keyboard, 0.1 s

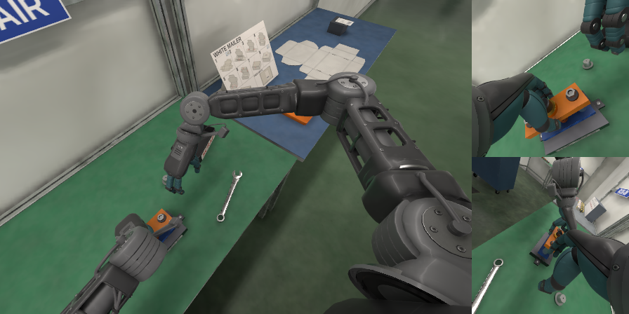R -142 533 273, 0 100 0, -55 0 -83, 64, tips 15 7 124, 23 86 126, 6 87 125, -10 41 66. L -255 597 133, -2 100 1, 79 2 -61, 44, tips 15 -16 124, 23 -74 125, 6 -75 125, -10 -41 58. Base. Camera 700, 0 83 55, 100 0 0

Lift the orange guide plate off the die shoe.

L> r1 x15
